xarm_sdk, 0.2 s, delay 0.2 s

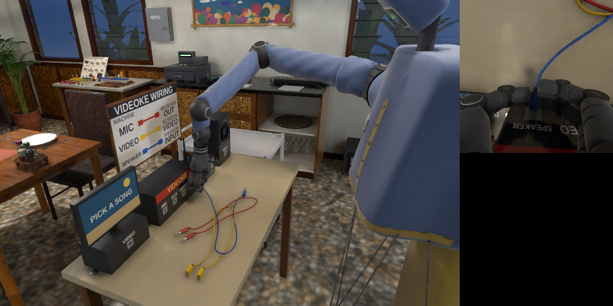R 773 -193 45, 9 -1 -100, 13 99 0, 11, tips 0 -20 159, 15 12 162, -15 15 160. Base. Camera 352 916 747, 22 -88 -42, -97 -23 -3
arm.set_servo_cartesian([772.5, -193.4, 44.8, 179.9, 5.3, 172.3])
arm.set_gripper_position(59)
arm.move_thumb(0.0, -19.7, 159.1)
arm.move_index(15.2, 11.5, 162.1)
arm.move_middle(-15.2, 15.2, 159.7)
base.move(0.0, 0.0, 0.0)

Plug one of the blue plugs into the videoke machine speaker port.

arm.set_servo_cartesian([772.7, -193.9, 44.6, 179.9, 5.3, 172.4])
arm.set_gripper_position(0)
arm.move_thumb(0.0, -5.9, 151.5)
arm.move_index(15.2, -0.1, 154.4)
arm.move_middle(-15.2, 5.7, 154.6)
base.move(-0.1, 0.0, 0.0)
